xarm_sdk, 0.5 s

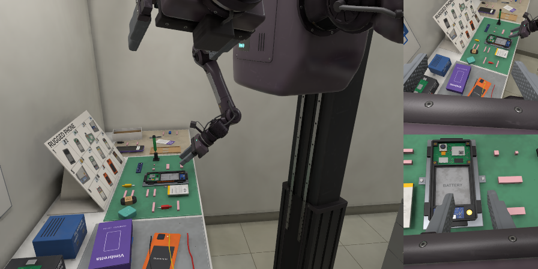R 184 -445 81, 69 -26 -67, -25 -96 12, 42. L 353 173 556, 15 -88 -45, -99 -11 -13, 110. Base. Camera 452 547 562, -32 -89 -34, -94 34 0
right.set_servo_cartesian([184.5, -444.6, 80.6, 169.8, -46.8, -6.9])
right.set_gripper_position(324)
left.set_servo_cartesian([353.0, 173.3, 555.9, -164.1, -62.1, -98.0])
left.set_gripper_position(850)
base.move(0.0, 0.0, 0.0)

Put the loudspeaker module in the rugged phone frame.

right.set_servo_cartesian([184.3, -445.4, 80.4, 169.9, -46.9, -6.9])
left.set_servo_cartesian([352.4, 173.0, 556.0, -164.0, -62.1, -98.1])
base.move(-19.0, -66.3, 0.0)
